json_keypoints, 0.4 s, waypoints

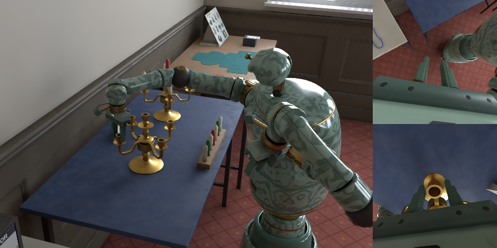R 657 -268 181, -1 0 -100, 51 -86 0, 43. L 334 351 383, 14 -41 -90, -94 -34 1, 26. Base. Camera 747 1217 985, -22 -87 -45, -97 23 3
{"right": {"points": [657.8, -267.8, 301.4, 640.8, -241.0, 181.4, 673.2, -295.2, 181.4]}, "left": {"points": [317.5, 400.3, 491.1, 312.8, 343.6, 383.0, 356.0, 359.2, 382.7]}, "base": [0.0, 0.0, 0.000]}

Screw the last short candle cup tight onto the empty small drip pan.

{"right": {"points": [658.4, -267.5, 302.5, 625.2, -266.0, 183.0, 688.2, -269.6, 182.1]}, "left": {"points": [317.6, 400.5, 491.0, 312.9, 343.9, 382.9, 356.1, 359.4, 382.6]}, "base": [-0.1, 0.0, 0.000]}
